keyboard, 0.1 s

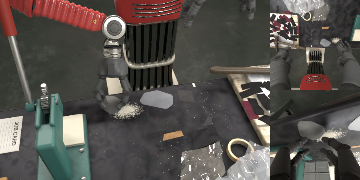R -79 647 513, -4 84 -55, 100 0 -8, 37, tips 19 -27 147, 18 26 147, -18 23 147, -18 -23 147. L 184 335 526, 0 100 0, -98 0 -18, 126, tips 18 74 147, 18 -74 147, -18 -74 147, -18 74 147. Camera 682, -1 75 66, 100 1 0

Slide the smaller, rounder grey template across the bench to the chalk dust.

R> d2 r18 w2 z18 index 0 1 0 middle 0 3 0 ring 0 -3 0
